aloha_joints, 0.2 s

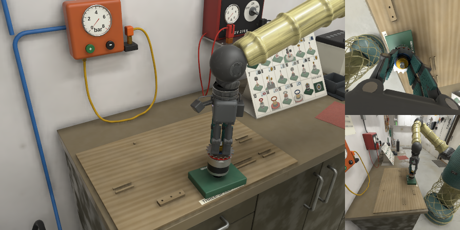R joints 142 43 42 124 -63 -67 24, 593 -196 144, 0 -1 -100, 57 -82 0, 40. Torso joints 591. Camera 251 450 654, 53 -68 -51, -78 -62 1
[2.472, 0.757, 0.736, 2.159, -1.099, -1.166, 0.425, 0.36, 0.591]

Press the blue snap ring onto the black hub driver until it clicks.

[2.479, 0.756, 0.737, 2.160, -1.092, -1.168, 0.423, 0.36, 0.590]
